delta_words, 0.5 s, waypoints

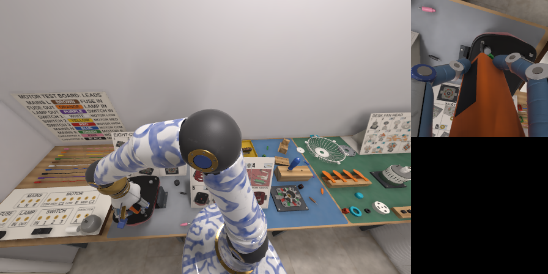R -269 574 189, 0 100 0, -98 0 22, 38, tips 0 -21 145, 25 13 145, -28 16 145. Base. Head -15 45. Camera 1613, 0 71 71, 100 0 0

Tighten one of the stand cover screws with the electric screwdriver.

R down 13 tipaway 0 close 15t500523487i467482480m532482482 E501500
